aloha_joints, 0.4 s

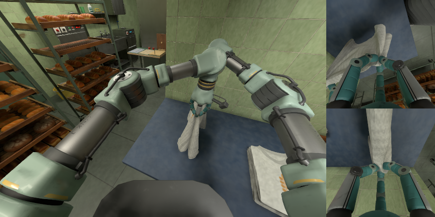R joints 91 26 -72 59 119 -127 39, 661 -247 374, 13 -5 -99, 79 60 7, 4, tips 0 -11 146, 11 6 147, -6 4 148. L joints 96 -13 -80 65 135 -125 101, 473 -163 375, 0 0 -100, -92 38 0, 4, tips 0 1 147, 11 -9 147, -12 -9 146. Torso joints 499. Base. Head 0 42. Camera 112 -3 741, 74 0 -67, 0 -100 0
[1.667, -0.235, -1.389, 1.140, 2.351, -2.180, 1.755, 0.03, 0.000, 0.001, 0.147, 0.011, -0.009, 0.147, -0.012, -0.009, 0.146, 1.590, 0.450, -1.260, 1.033, 2.082, -2.211, 0.672, 0.03, 0.000, -0.011, 0.146, 0.011, 0.006, 0.147, -0.006, 0.004, 0.148, 0.499, 0.000, 0.000, 0.000, 0.000, 0.735]

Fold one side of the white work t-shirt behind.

[1.669, -0.221, -1.392, 1.168, 2.358, -2.177, 1.768, 0.29, 0.000, -0.030, 0.122, -0.026, 0.015, 0.112, 0.023, 0.013, 0.114, 1.593, 0.450, -1.265, 1.047, 2.091, -2.213, 0.689, 0.29, 0.000, 0.020, 0.124, -0.025, -0.014, 0.113, 0.033, -0.019, 0.108, 0.499, 0.000, 0.000, 0.000, 0.000, 0.735]
